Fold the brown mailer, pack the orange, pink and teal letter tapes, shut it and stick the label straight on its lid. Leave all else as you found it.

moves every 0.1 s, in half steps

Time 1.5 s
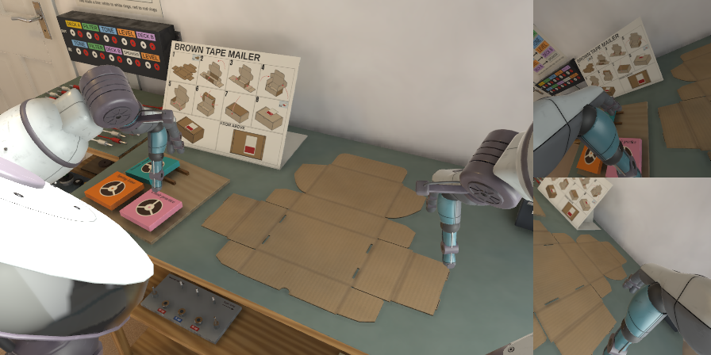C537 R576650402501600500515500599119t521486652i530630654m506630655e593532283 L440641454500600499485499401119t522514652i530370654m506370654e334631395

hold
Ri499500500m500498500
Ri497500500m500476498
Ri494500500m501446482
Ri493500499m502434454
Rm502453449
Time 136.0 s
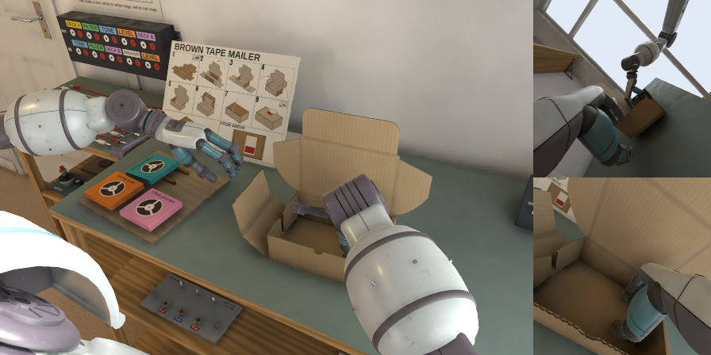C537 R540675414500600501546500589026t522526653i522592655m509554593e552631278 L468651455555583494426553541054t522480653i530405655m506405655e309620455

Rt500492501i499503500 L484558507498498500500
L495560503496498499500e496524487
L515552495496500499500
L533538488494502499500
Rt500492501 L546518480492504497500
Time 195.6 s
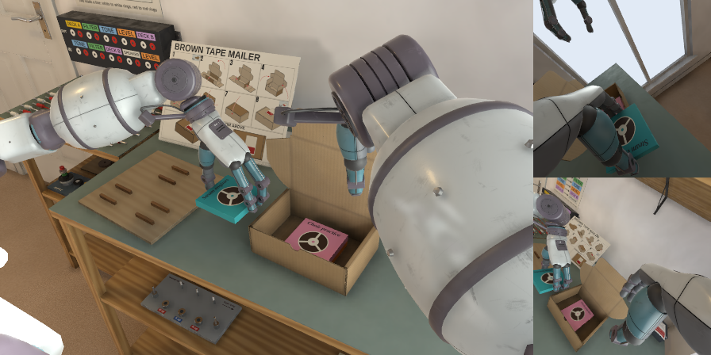C537 R532598386505598520523479595065t521515653i529601655m506601654e545567238 L478647432500600500419500559100t521501654i529380656m506380655e351616435

L594504450e587502489
L590506463
L586506473
L584508477
L581504480
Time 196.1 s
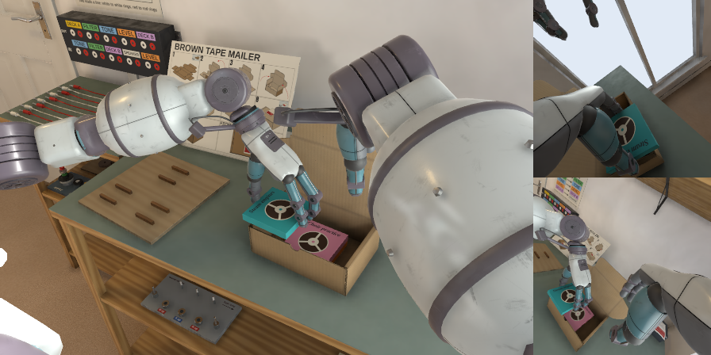C537 R532599386505598520523479595065t521515653i529601655m506601654e545567238 L503649422500600500419500559100t521501654i529380656m506380655e374615432

L570504482
L555504486
L536502490
L521502496
L511502498
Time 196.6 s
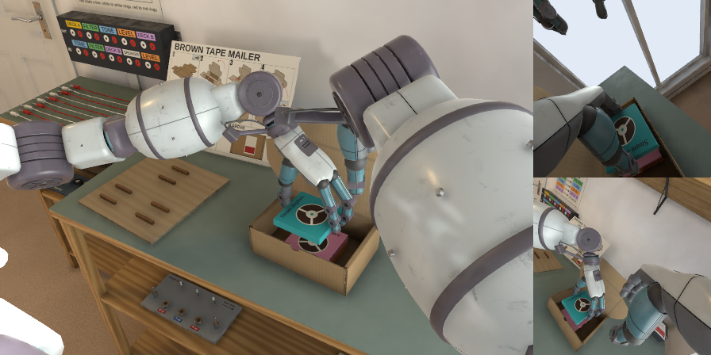C537 R532598386505598520523479595065t521515653i529601655m506601654e545567238 L516650418500600500419500559100t521501654i530380656m506380655e387614428

hold
hold
L500500500
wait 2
L505522507502500498500
L508546512505500497500
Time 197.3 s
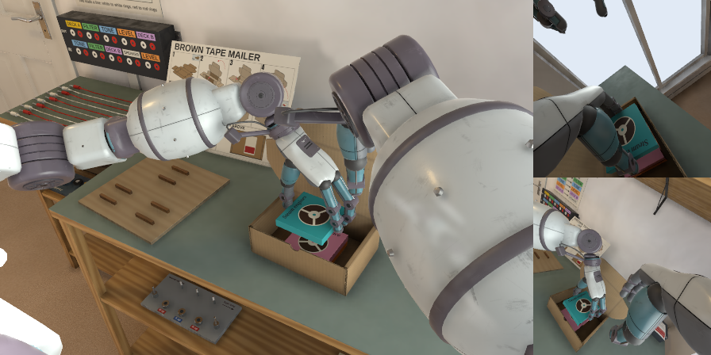C537 R532598386505598521523479595065t521515653i529601655m506601654e545567238 L517651419501600501419500559100t521501654i529380656m506380655e388614428

L507558507505500497500t501471500i501517502
R500500500 L506554503
L502540502
L498528500
L498520500
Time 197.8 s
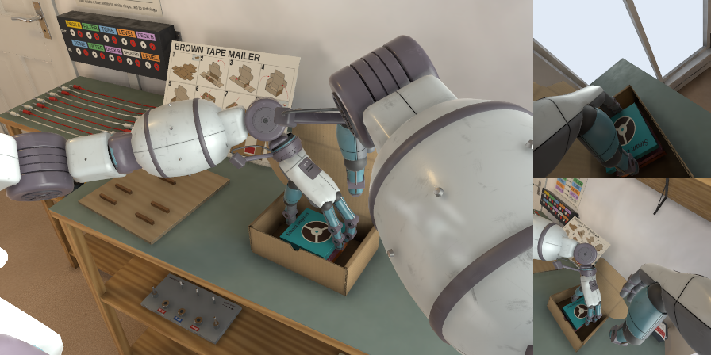C537 R532599386505598520523479595065t521515653i529601655m506601654e545567238 L518663420502600503419500559100t521500654i530380656m506380655e387618425

L498518500
L500510500
hold
hold
hold
Lt500486501i500509501m499505500
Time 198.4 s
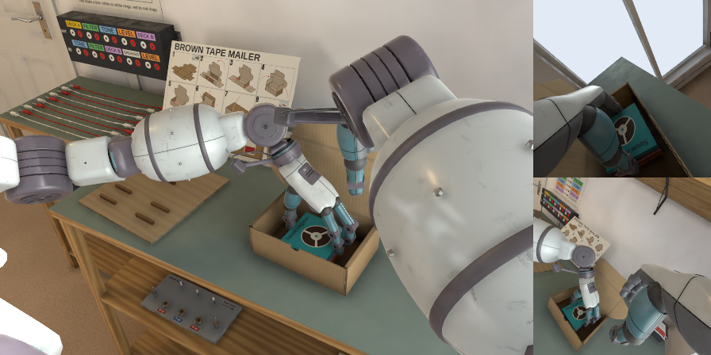C537 R532598386505598521523479595065t521515653i529601655m506601654e545567238 L518666420503600503419500559100t521501654i530380656m506380655e387619424

Lt500501500i500501500m500501500
Li500499500m500499500
hold
Lt500499500i500499500m500499500
Lt500500501i500499500m500499500
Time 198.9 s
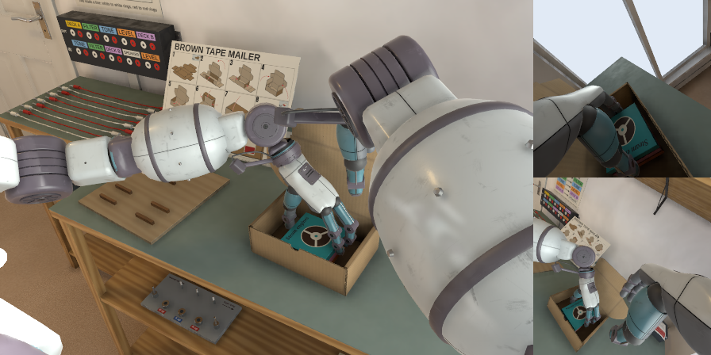C537 R532598386505598521523479595065t521515653i529601655m506601654e545567238 L518666420503600503419500559105t521503654i531378656m506378655e387619424

Lt500503500i500497499m500495500
Lt500503500
Lt500504499i500497499
Lt500504499i500497500
Lt501504499
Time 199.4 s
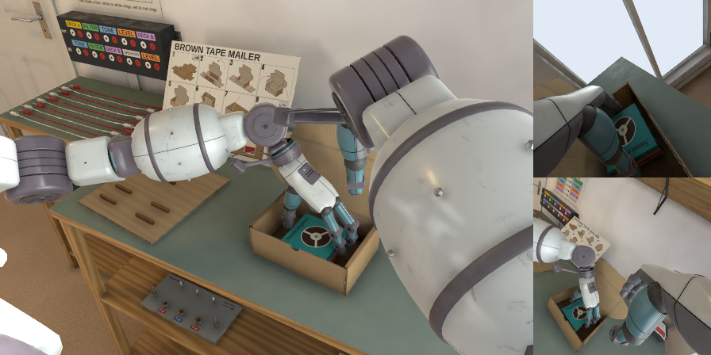C537 R532599386505598521523479595065t521515653i529601655m506601654e545567238 L518666420503600503419500559115t521509653i531373654m506373655e387619424

Li499500500
hold
Lt500501500
L498480498i500499500
L495442495
L489418492502498498500
L477422490505496497500
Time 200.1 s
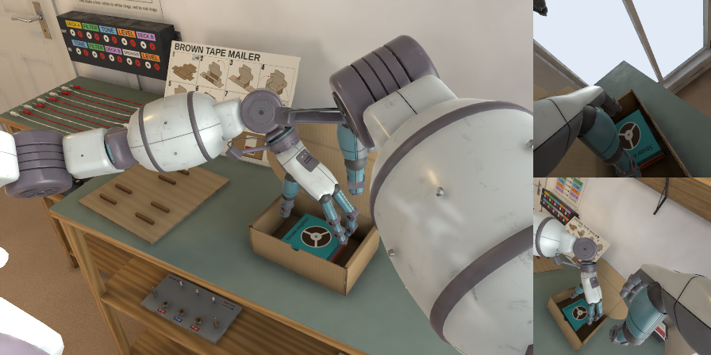C537 R532598386505598521523479595065t521515653i529601655m506601654e545566238 L517656419503600504419500559117t521511653i530372654m506373655e386617427

L462440487505490497500
L445452490507484497500e441502522
L435464490507482497500e429506520
L429470489507480495500
L433472490507482495500
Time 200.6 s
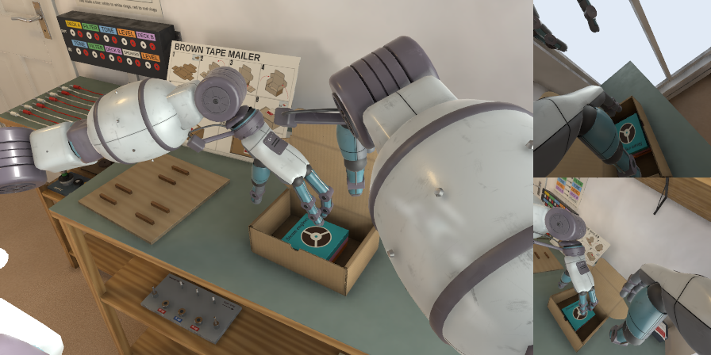C537 R532599386505598521523479595065t521515653i529601655m506601654e545567238 L503643416506599511411500546117t521511653i530373654m506373655e369618431

L441476491507484497500
L456482494504488499500
L472490495502492500500
L484494499502494500500
L492496501
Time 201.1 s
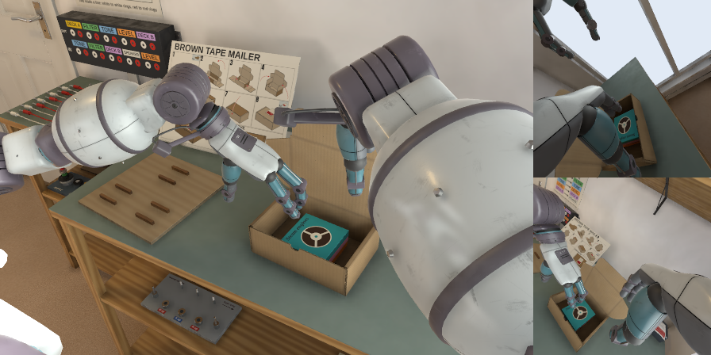C537 R532598386505598521523479595065t521515653i529601655m506601654e545567238 L492639415507598516407501536117t521511653i530373654m506373655e358620432

L496498499
hold
hold
hold
R505540507499472494500t500503500i500497500m500497500 L498482532499526494500t500496500i500503500m500503500
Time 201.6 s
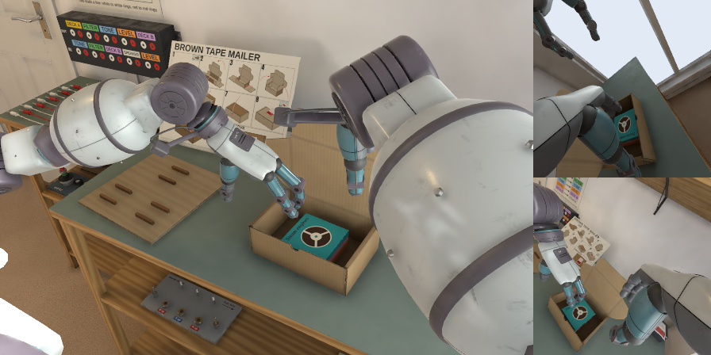C537 R532599386505598521520479596065t521515653i529601655m506601654e545567238 L491639415508598516408501539117t521511653i530373654m506373655e358619432

R508578514498444487500t500504500i500495500m500495500e500504502 L495464562500552488500t500492500i500506500m500507500
R513590519499438486500t500504500m500495500e501516508 L494456576499558484500t500490500i500508500m500510500
R513582519500442488500t500504500i500495500m500495500e502526525 L495462570497554485500t500490500i500509500m500511500
R511582516500444488500t500504500e500542533 L496462568497552485500t500490500i500510500m500511500
R512580514498444487500t500502500m500499500 L496460566499554486500t500489500i500510500m500510500
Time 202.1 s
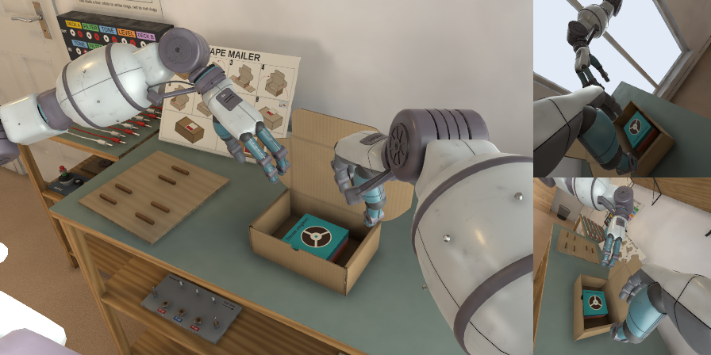C537 R535622390506597522464482591052t522521653i529594655m506594654e545572242 L490628433528596506439512579086t522495653i530388655m506389654e356609440

R510586514498440487500t500499500m500499500 L496460564499552486500t500489500i500510500m500510500
R511586518499438486500t500501500i500498500 L499464561498548487500t500495500i500510500m500505500
R511588518498442487500i500499500 L499472553500542490500t500496500i500505500m500505500
R507578518498454489500 L499480536499530494500t499500500i500500499m500501500
R503564515497470491500 L498486520501518496500t500490500i500505500m500504500
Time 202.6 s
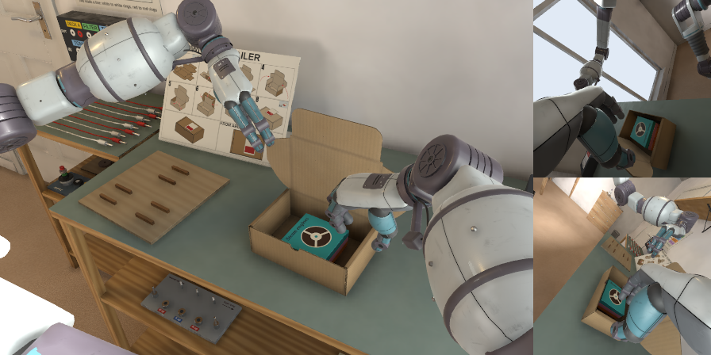C537 R537644395504597524423488563050t522522653i529593655m506593654e544589257 L490620446538592493474518595069t521487653i530397654m506397655e365601444

R500550510499486496500 L498492510500508498500t500499500i500502500m500502500
R501536508 L499496504500504500500t501495500i500505500m500503500
R499522504 Lt500503500i500499500m499500500
R500510502 Lt500502500
hold
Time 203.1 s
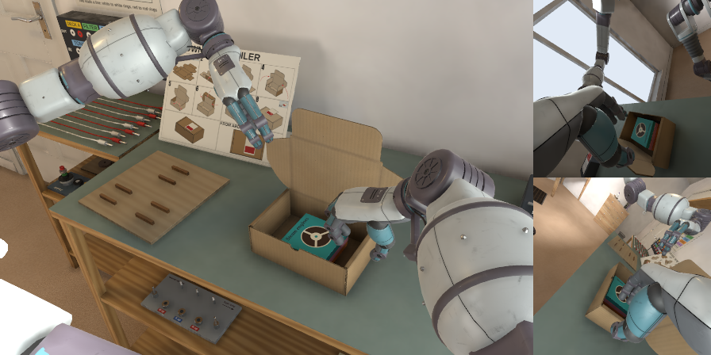C537 R537651396504597523421489560050t522522653i529593655m506593654e542595261 L490619447538592492476518595064t521484653i530400654m505399655e366600444

hold
R498502500t500501500i501498500m500499500 L531500522m501500500
R496504499t500505500i501494500m500496500 L560502541
R498508500i500494500m500495500 L562510538
R498508500t500505500i500494500m500495500 L546522527
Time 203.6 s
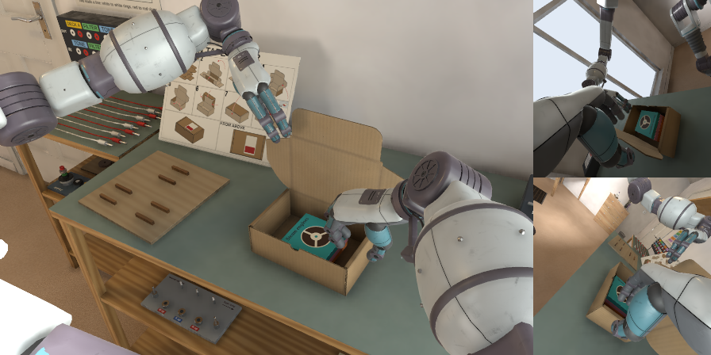C537 R536653396504597523421489560041t522526654i530587655m506589654e542595261 L501621453537592491477519595065t521485653i530400654m506399655e377597444

R496506499t500505500i500494500m500495500 L522532512502498500500
R494502499t500505500i500494500m500495500 L504536501
R494506499t499505500i500494500m500495500 L497538495502496498500
R498512502t499505500i500494500m500495500 L500534498
R502520502t500505500i500494500m500495500 L502524500
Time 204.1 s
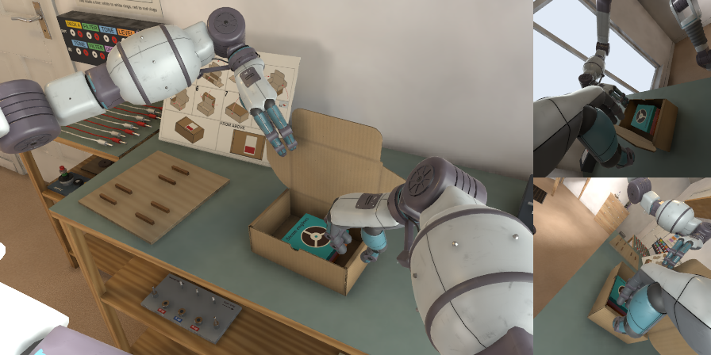C537 R535655396504597523421489560025t521534654i530578655m506581654e541596261 L502630454538592493475518595065t521485653i530400654m506399655e379600442

R503526505t500505500i500494500m500495500 L502516498
R503528505t500506500i500493500m500495500
R503528505t500506500i500493500m500495500
R501528504t500506499i500493499m500495500
R502528502t500506500i500498499m500495500e499506508
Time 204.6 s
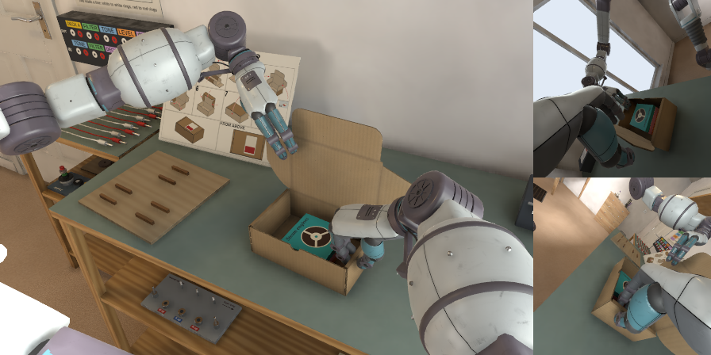C537 R536662397504597523421489560009t521542653i530569655m506573654e540599263 L502631454538592493475518595065t521485653i530400654m506399655e379600441

R504518501t500505500m500495500
R504508501t500499500m500495500
Rt500506498i500494498m500498499
Rt502517494i499487496m500495497
Rt503528489i499481492m500492495
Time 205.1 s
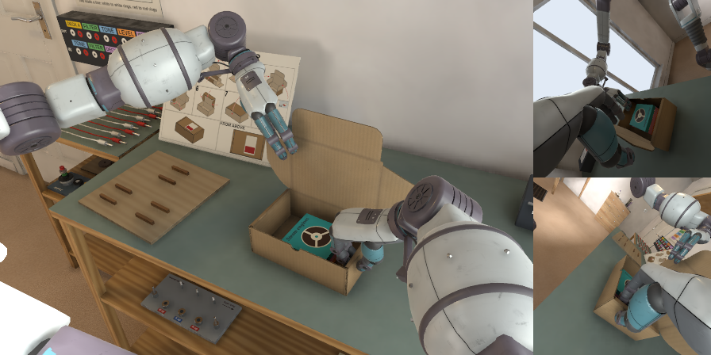C537 R536664397504597523421489560005t521544653i530568655m506570654e540600264 L502631454538592493475518595065t521485653i530400654m506399655e379600441

Rt504530488i499480492m501491495
hold
Rm501491496
R500500500i498480491
hold
L500500498500496500500
R502504500 L501502492500478500500
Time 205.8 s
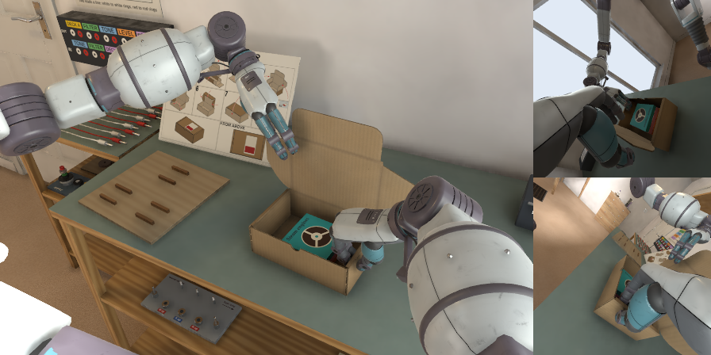C537 R537664397504597523421489560004t521545653i528568654m506570654e540600264 L503631453538592494472518594065t521485653i530400654m506399655e379601441

R502508502 L503504484500458500500e442530498
R502510502 L502502480503448496500e428536495
R502514502 L500502478503446494500e426538491
L500502476503448492500
L501502474506448491500m499500500
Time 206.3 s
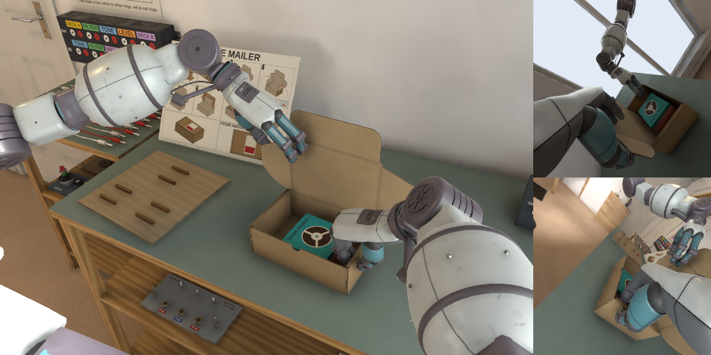C537 R537664397504597523421489560004t520545653i528568654m506570654e540600264 L502632448538591515432516572066t520486653i530400654m507399655e362609439

R504514503 L505502470508448491500
L512502466508448491500t502498500
L521502461508454491500
L528502456510462492500t503498500
L536500456512476492500t503497500
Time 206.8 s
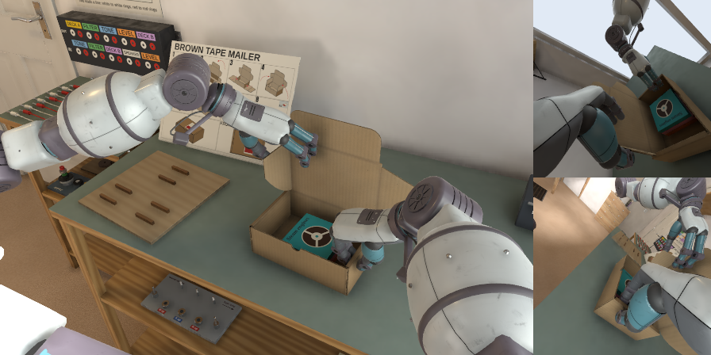C537 R537664397504597523421489560004t520545653i528568654m506570654e540600264 L506632439533587536410517540067t521487653i530400654m505399655e357619432

L542500459509492494500
L547500466505508497500t502496500
L545502474502520498500t502496500
L542502483500534500500t502495500
L538502493500544500500t501495500
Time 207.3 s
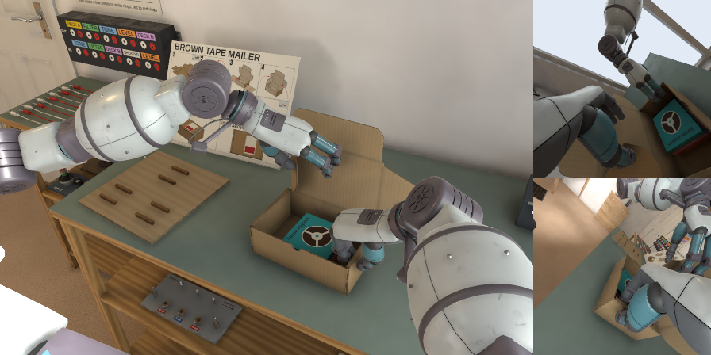C537 R537664397504597523421489560004t520545653i528568654m506570654e540600264 L516632432539585535416517552066t523486653i530399654m505399655e366618432

L533500506500546500500
R502514502 L532502514498542500500
L528500515498532500500t499497500
R502514502500498500500 L520500514498522500500t498497500
L512500510498512500500t498498500
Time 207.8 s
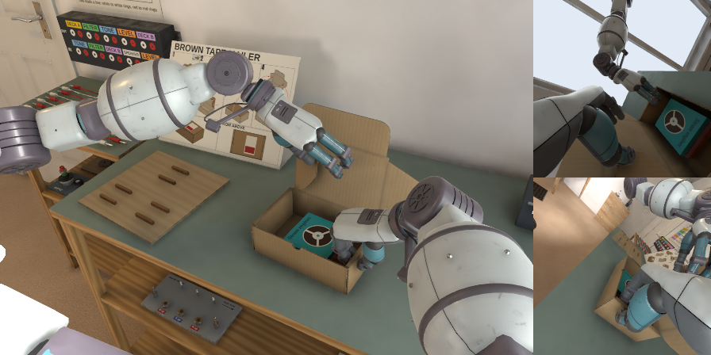C537 R537664398504597524420489560004t521545653i528568654m506570654e540600264 L524632433549585520439518577062t523482653i530399654m505399655e374610437

L503498505
L489482492500498500500t497500500
L477464484500496500500
L478456486500494500500t498501500
L485458491500492502500t498501500
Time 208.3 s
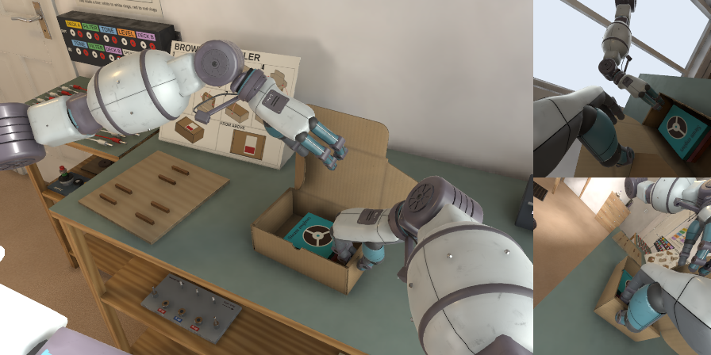C537 R537664398505597524420489560004t521545653i528568654m506570654e540600264 L520624431549585521436518575063t521483653i530399654m505399655e371608438

L491464494500492502500t499502500
L494468497500492500500t500502500
L498478500t501501500
L500490502500498500500t501501500
L502498502
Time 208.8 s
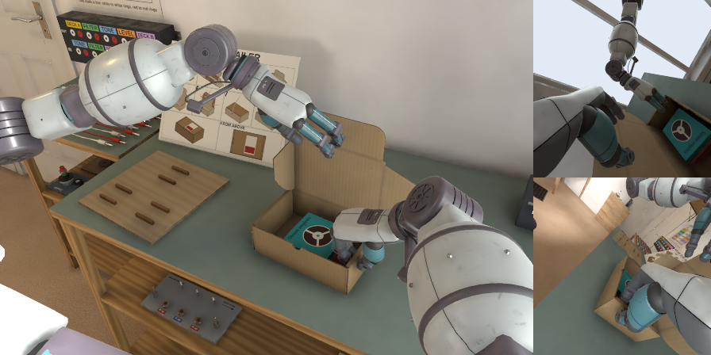C537 R537664398504597524420489560004t521545653i528568654m506570654e540600264 L518617430547585524433518572064t521484653i530399654m505399655e370606440

hold
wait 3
L504504503
hold
hold
hold
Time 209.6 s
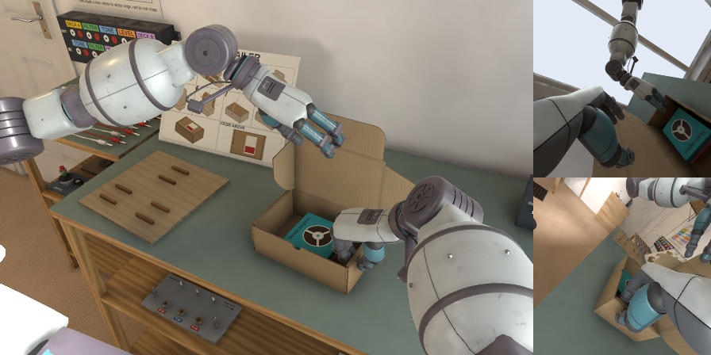C537 R537664398504597524420489560004t521545653i528568654m506570654e540600264 L518618430547585523433518572065t521485653i530399654m505399655e370606440

L469496523490474508500
L435492543481448515500
L419490554479436516500
R500514502498500500500 L421492553478436518500
L427492554476436518500
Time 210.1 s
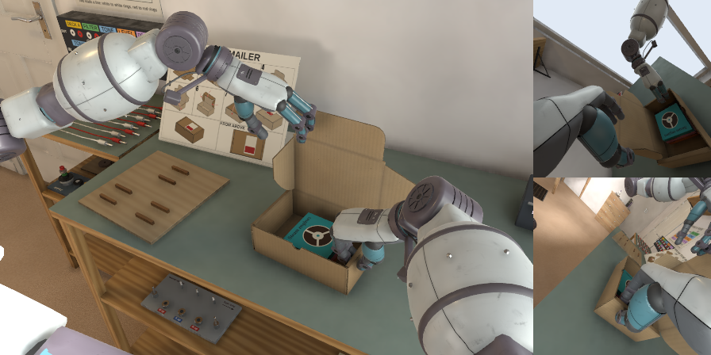C537 R537664398505597523421489560004t521545653i528568654m506570654e540600264 L502616440526593526408516534065t521485653i530399654m505399655e359607441

L435496553477436516500
L454504553475438512500
L474512552472438507500
L493518550469438503500
L503520549469438501500
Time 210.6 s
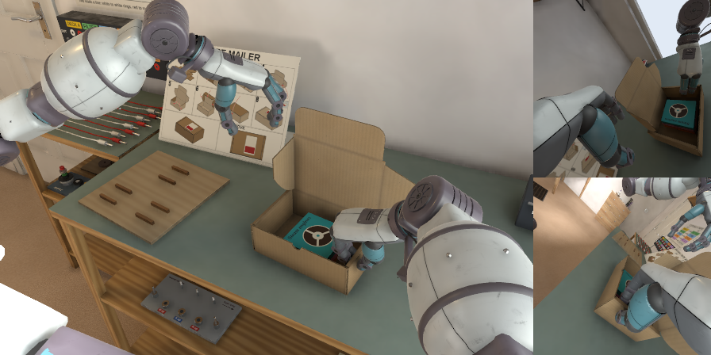C537 R537664398505597523421490560004t521545653i528568654m506570654e540600264 L490617453507599509404509474065t521485653i530399654m505399655e356610440

L506522548469438501500
L504526547472438499500
L504534543470442497500
L506546536469450492500
L510570522468462484500
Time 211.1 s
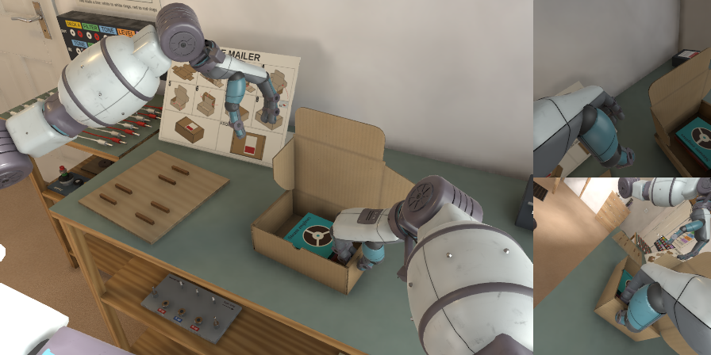C537 R537664398505597523421490560004t521545653i528568654m506570654e540600264 L491624463512598483431496428065t521485653i530399654m505399655e362617433

L515584509471474479500
L526574491477484480500
L539550477483492483500
L546534468489496484500
L547528466489498484500
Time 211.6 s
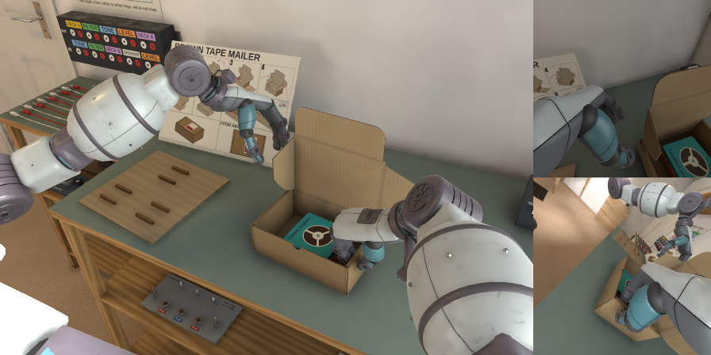C537 R537664398505597523421490560004t521545653i528568654m506570654e540600264 L497639460530590467441491420065t521485653i530399654m505399655e363629422

L540520469485498479500
L534514472482498474500
L527510476482498474500
L526506482484496477500
L525506486485496479500
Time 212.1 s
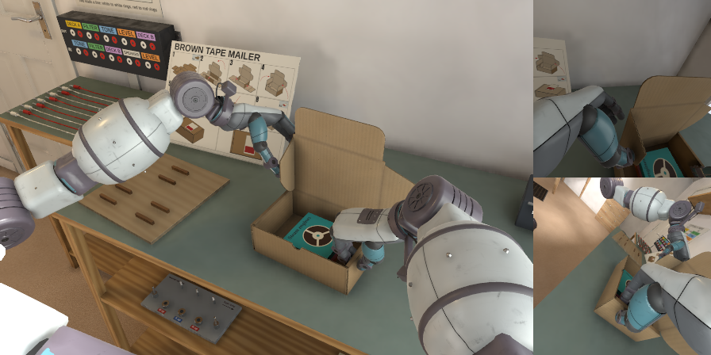C537 R537664398505597523421490560004t521545653i528568654m506570654e540600264 L507642452548576456441491420065t521485653i530399654m505399655e365637412

L525506488487498483500t501500500
L518506493492498490500
L509502497497498495500
L504502499498500498500
hold
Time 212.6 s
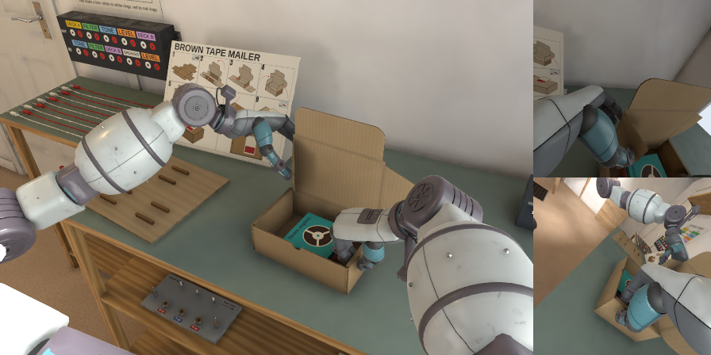C537 R537664398505597523421490560004t521545653i528568654m506570654e540600264 L512642449556567451441491420065t521485653i530399654m505399655e366639408

Lt502500500
hold
Lt501500500i500502500m500502500
L504502501i500505500m500505500
L504502499i500508500m500509500
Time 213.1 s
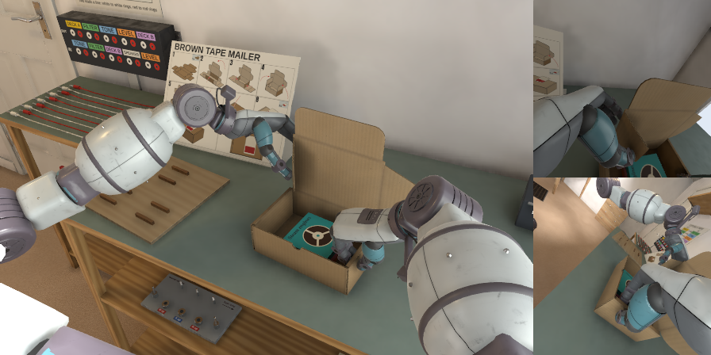C537 R537664398505597523421490560004t521545653i528568654m506570654e540600264 L512642449556567451441491420064t521485653i530400655m505400655e366639408

L507502497i500510500m500510500
Li500511500m500511500
L506502499498500498500i500511500m500511500
L506502499i500511500m500511500
L507502497i500511500m500511500
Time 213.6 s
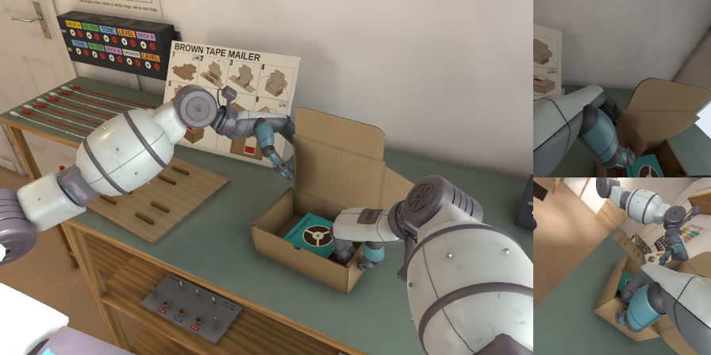C537 R537664398505597523421490560004t521545653i528568654m506570654e540600264 L513642449557566451440491420046t521485653i530418655m505418655e367639408

Lt501492500i500501499m500500499
L504502499
L506502499t501488499i500501499m500500499
L507502497t500492499
L506502499498498498500
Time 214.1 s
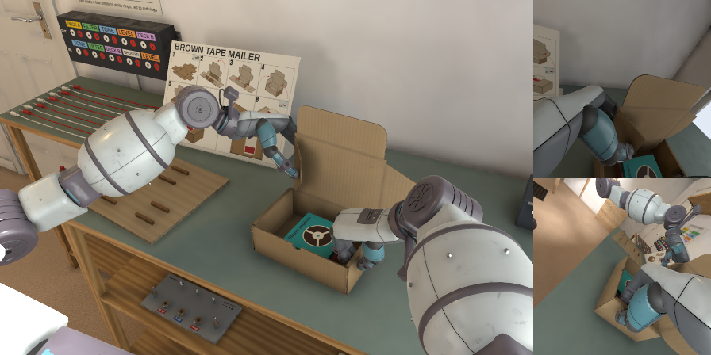C537 R537664398505597523421490560004t521545653i528568654m506570654e540600264 L514642448557566451440491420032t522475653i530422654m505422654e367640407

L504502499t500495500i500504500m500503500
L504502499t501494500i500504500m500503500
L506502499t501493499i500505499m500504499
L507502497t501492499i500506499m501505499
L507502497t501492499i500506499m501505500
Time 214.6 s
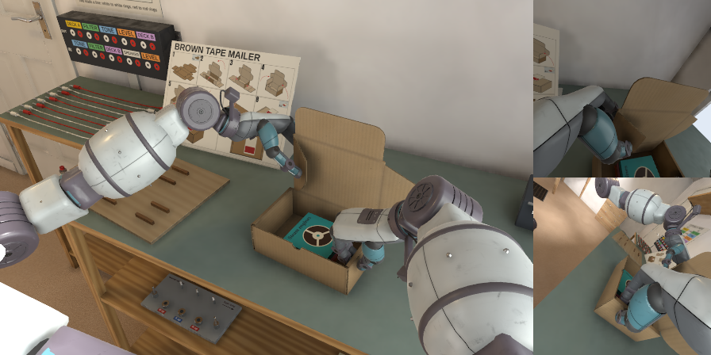C537 R537664398505597523421490560004t521545653i528568654m506570654e540600264 L515642447558565451441491420023t522470652i530427653m506426653e368640407

Lt501492499i500506499m500505500
L504502499498500500500t501491499i500506499m500505499
L505502497t500491498i500507498m500506498
Lt500490498i500507498m500506498
L504502499t500491498i500507498m500506499
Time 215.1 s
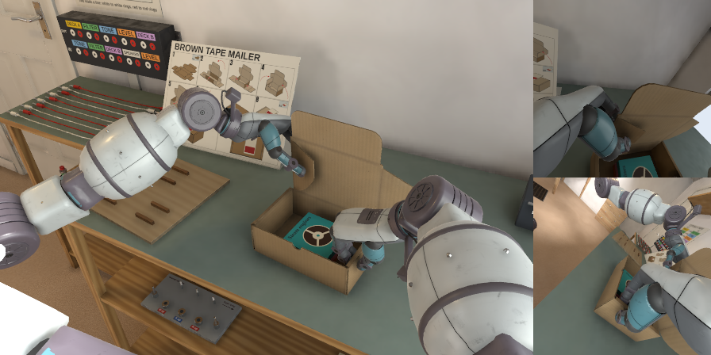C537 R537664398505597523421490560004t521545653i528568654m506570654e540600264 L516642446558564450441491420008t522462652i530435652m506432653e369640406

Lt501491498i500506499m500506499
Lt501491498i500507499m501506499
Lt501489497i499507498m501506498
Lt500490498m500505499
Lt500493499i500503499
L502502500500500500500t500496499i500501500m500503499
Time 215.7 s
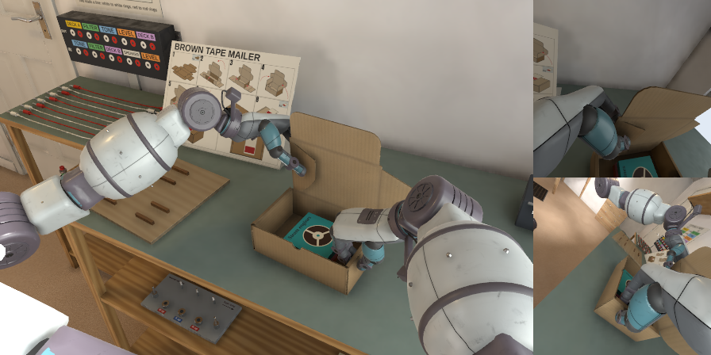C537 R537664398505597523421490560004t521545653i528568654m506570654e540600264 L516641447558565450441491420004t522461652i530437653m506434654e369640406

Lt500498499m500502499
L501500496t500499500i500501500m500501500
L499496494t500499500i500500499m500500499
L497494493t501500500m500499500
L495492495t501500499i500499499
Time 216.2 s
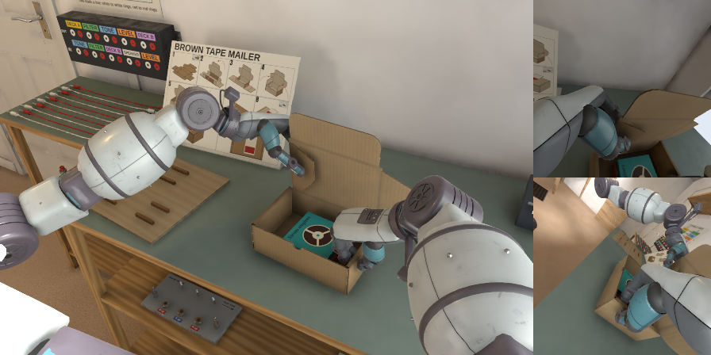C537 R537664398505597523421490560004t521545653i528568654m506570654e540600264 L515640445558565450441491420009t521463653i529436653m505432655e368640406

L495492495t501501500m500499500
L496492497t501502499i500498500m500498499
L496488497t501506500i499490501m501492499
L500484502t501510500i499483500m501485499
L506470513503500505500t501513501i500477500m501486499
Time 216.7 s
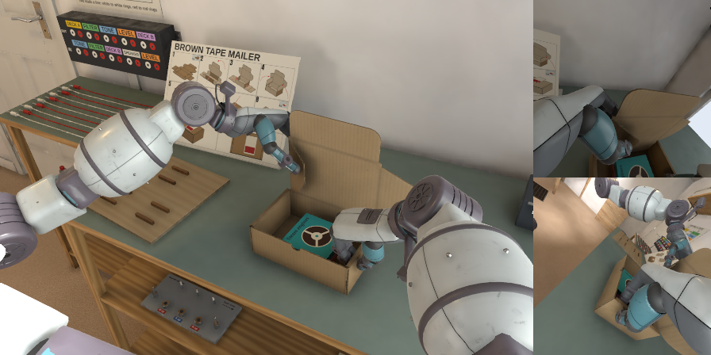C537 R537664398505597523420490560004t520545653i528568654m506570654e540600264 L514636445558565451441491420031t521472652i529421653m506420654e367640406

L510456524508502512500t501516500i501480500m500484500
L503440529511502516500t501517500i501488501m500488501
R502514500 L490436531516502521500t501516499i501492501m499489501
L472436533523506531500t500512500i500493501m500491501
L455442535528508536500t499501500m500494500
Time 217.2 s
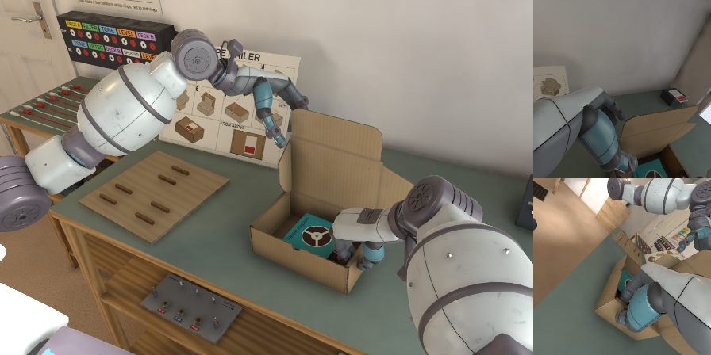C537 R537664398505597523420490560004t520545653i528568654m506570654e540600264 L509621453542582461440493420074t522496653i530401655m506401655e372629420

L445458537534514539500t499494501
L442476530538522537500t500492501
L453484512540536528500t500494500e468446553
L472492489538548515500t500496500e463462538
L482494474535554508500t500497500
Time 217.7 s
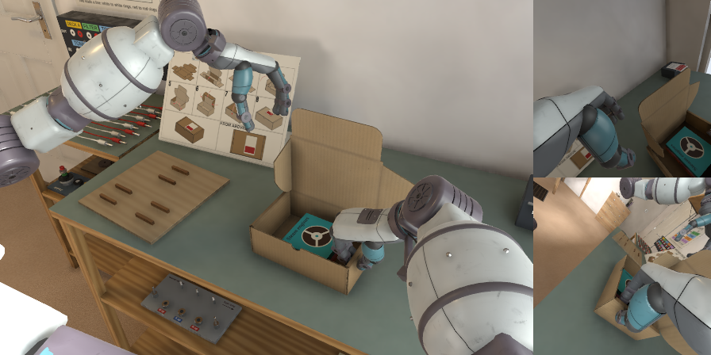C537 R537664398505597523420490560004t520545653i528568654m506570654e540600264 L496616457514598487420503440066t522486653i530399655m506400654e366614435

L488498467533556506500
L490496466532558504500
L488498465531558506500
L489500470528552505500
L492500474524542502500
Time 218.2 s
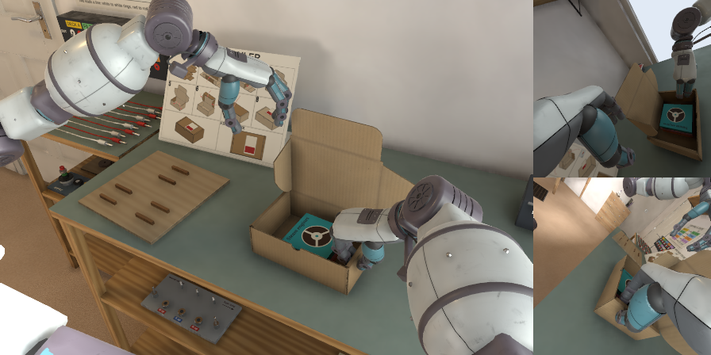C537 R537664398505597523420489560004t520545653i528568654m506570654e540600264 L492615449508599512401510489065t522485653i530399655m506400654e358609440

L495500483516530501500
L498502489508520501500
L501502496504510501500
L500502498502504500500
hold
